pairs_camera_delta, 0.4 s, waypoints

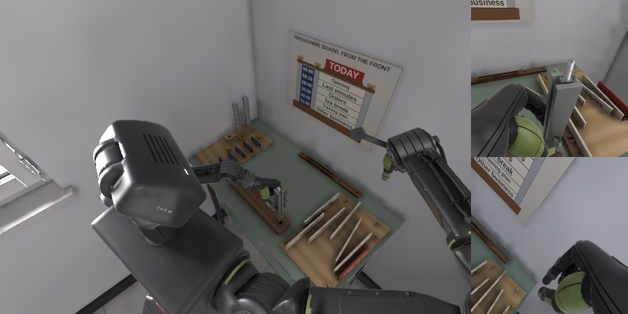R 410 45 675, 11 67 73, 64 -61 47, 0, tips 15 37 124, 16 56 126, 6 44 74, -10 40 66, -22 39 60. L 156 172 890, 44 88 17, -83 47 -29, 17, tips 14 -28 124, 23 -60 125, 6 -61 125, -10 -43 56, -22 -42 51. Base. Camera 939, -12 -67 -73

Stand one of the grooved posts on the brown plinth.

R: position x=+0 y=+0 z=+0 grip=+1 thumb thumb_x=+0 thumb_y=+0 thumb_z=+0 index index_x=-1 index_y=+0 index_z=+0 middle middle_x=+0 middle_y=+0 middle_z=+0 ring ring_x=+0 ring_y=-1 ring_z=+0 little little_x=+0 little_y=+0 little_z=+0 | L: position x=+1 y=+2 z=+1 rotation rx=-0.9 ry=-1.0 rz=-0.9 grip=-14 thumb thumb_x=+1 thumb_y=-14 thumb_z=-4 index index_x=+0 index_y=+5 index_z=-2 middle middle_x=+0 middle_y=+8 middle_z=-4 ring ring_x=+0 ring_y=+0 ring_z=+0 little little_x=+0 little_y=+0 little_z=+0 | base forward=+0 left=+0 turn_left=+0.0
